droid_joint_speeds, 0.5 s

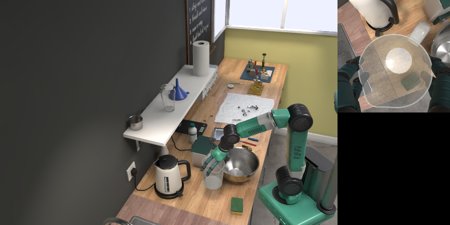R joints 30 -3 119 -8 46 138, 379 -215 268, 22 -25 -94, -94 -31 -14, 111, tips 18 -65 147, 18 62 148, -18 63 148, -18 -60 148. Torso joints 823. Camera 997 781 1390, -30 -78 -55, -91 40 -6

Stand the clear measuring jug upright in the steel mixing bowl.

[0.77, -0.14, 0.07, 0.38, 0.03, -1.06, 0.24, 0.000, 0.000, 0.000, 0.000, 0.000, 0.000, 0.000, 0.000, 0.000, 0.000, 0.000, 0.000, 0.000]
